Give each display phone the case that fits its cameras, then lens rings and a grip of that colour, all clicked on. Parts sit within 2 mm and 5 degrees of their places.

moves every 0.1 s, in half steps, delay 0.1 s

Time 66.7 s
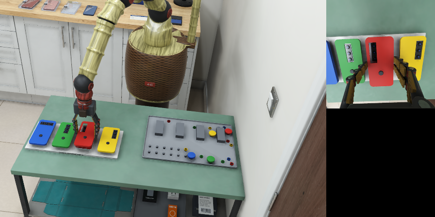C538 R435788559500600500600500494081e468642624

hold
R500504500
R501512497
R502520499
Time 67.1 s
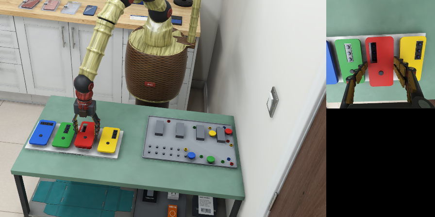C538 R435789559500600501600500494081e468642623

R502522499500500500500
R503514503
hold
R501498502
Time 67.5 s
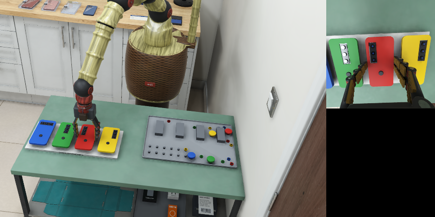C538 R436793559501600501600499494082e468645621

hold
R501498502500500500510
R501498502500500500509
hold
hold
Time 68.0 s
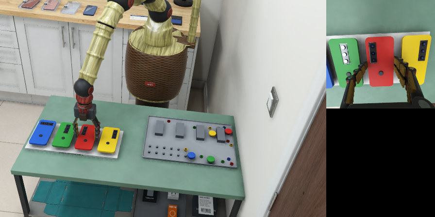C538 R436793559501600500600499494081e467646621

hold
hold
R501492502
R501480502
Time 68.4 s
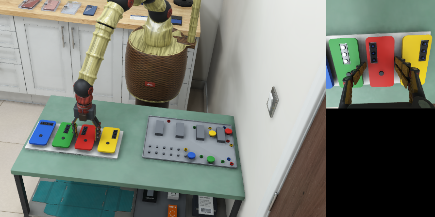C538 R435794559501600501600499494091e467646621

R501470502499500503500
R503474501
hold
hold
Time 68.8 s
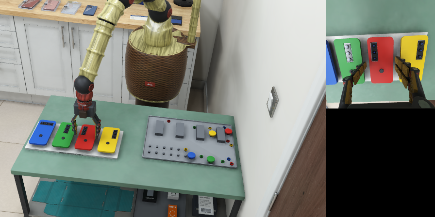C538 R435790559500600500600500494091e468643623

R500496500500500500474
hold
hold
hold
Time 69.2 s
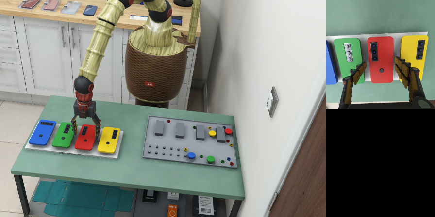C538 R435790558500600500600500494090e468643623

hold
hold
hold
hold
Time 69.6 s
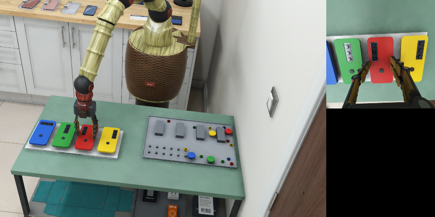C538 R435790559500600500600500494065e468643623

R503498501
R503502501
R504506501
R505510503
R504514505
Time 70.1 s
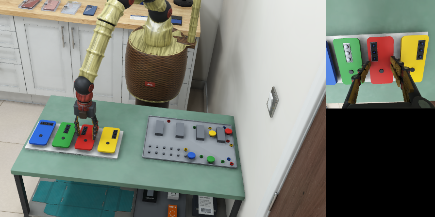C538 R435791558500600500600500494065e468643622

R505520509
R506524511
R505524509
hold
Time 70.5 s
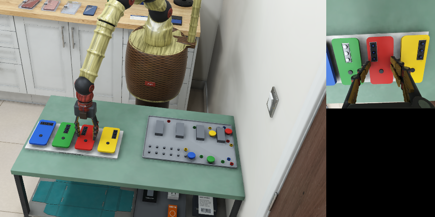C538 R435791558500600499600500494066e468644622

hold
R502508506502500499503
R501492504
R505476503500500500500
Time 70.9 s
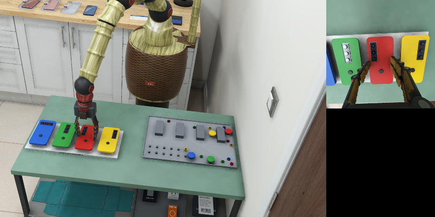C538 R435791558500600500600500494065e468644622

R515460501498500501490
R551454502498500501462
R590460498
R614476495
